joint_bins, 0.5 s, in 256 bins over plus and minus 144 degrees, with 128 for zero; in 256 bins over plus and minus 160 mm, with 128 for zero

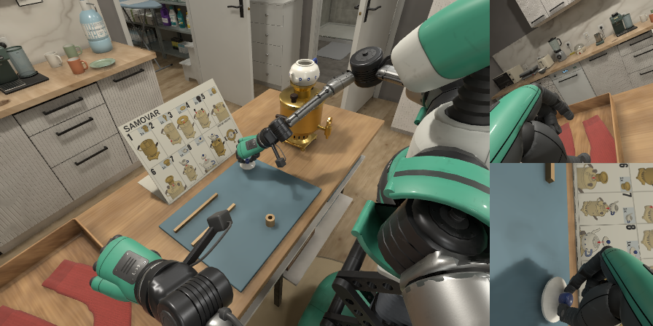R joints 93 34 -113 96 34 -46 38, 586 -88 40, 36 -35 -87, 69 72 0, 5, tips 15 31 124, 16 58 125, 6 44 72, -10 40 64, -21 39 58. L joints 107 125 -93 132 70 -36 34, 413 455 279, 49 -10 -86, -85 -25 -46, 32, tips 16 -14 124, 15 -79 126, 6 -44 74, -10 -40 66, -21 -39 60. Torso joints 269. Base. Camera 95 520 699, 48 -59 -65, -80 -59 -6

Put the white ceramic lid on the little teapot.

136 132 129 133 137 126 122 0 128 128 128 128 128 128 128 128 124 128 128 125 128 128 125 128 128 128 128 128 128 128 86 128 128 128 128 128 128 128 128 128 128 128 128 128 128 128 127 128 128 128
